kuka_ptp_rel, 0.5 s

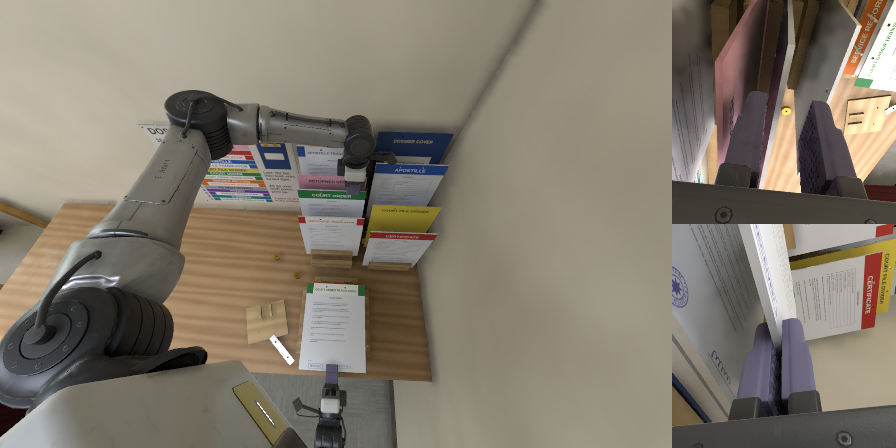R joints -35 -1 -22 73 -29 48 -83, 146 4 89, 77 63 -1, 1 0 100, 4. L joints 85 48 -99 92 91 -79 -7, 552 283 405, -6 -5 -100, -77 -63 7, 25. Torso joints 597. Base. Head 42 62. Camera 208 43 948, 35 31 -88, 67 -74 0

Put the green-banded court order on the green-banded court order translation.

R: PTP_REL {A1 3.31, A2 -1.84, A3 0.17, A4 -4.78, A5 0.02, A6 0.85, A7 -0.77}
R: GRIP(0.0)
L: PTP_REL {A1 -3.23, A2 -0.95, A3 -0.80, A4 -1.52, A5 -1.97, A6 3.07, A7 -0.22}
L: GRIP(0.0)
SET_torso({t1 5.3})
